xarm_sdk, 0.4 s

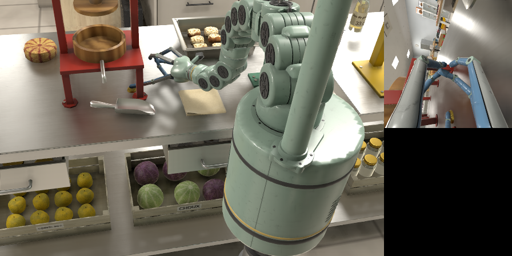R 667 -345 943, 96 -17 -24, -7 65 -76, 106, tips 0 -16 192, 15 -5 192, -11 -15 171, -84 116 166, -15 -5 192. Camera -188 808 1898, 37 -64 -67, -84 -54 5
arm.set_servo_cartesian([667.0, -344.9, 942.6, -107.5, 37.7, -111.2])
arm.set_gripper_position(495)
arm.move_thumb(0.0, -15.6, 191.6)
arm.move_index(15.0, -4.9, 191.6)
arm.move_middle(-10.9, -15.1, 170.5)
arm.move_ring(-84.4, 116.2, 165.9)
arm.move_little(-15.0, -4.9, 191.6)

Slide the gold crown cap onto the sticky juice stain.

arm.set_servo_cartesian([638.8, -368.0, 941.7, -107.6, 37.3, -116.4])
arm.set_gripper_position(493)
arm.move_thumb(0.0, -15.7, 191.0)
arm.move_index(15.1, -5.2, 192.0)
arm.move_middle(-10.8, -15.1, 170.5)
arm.move_ring(-83.4, 114.7, 167.3)
arm.move_little(-15.1, -5.2, 192.0)
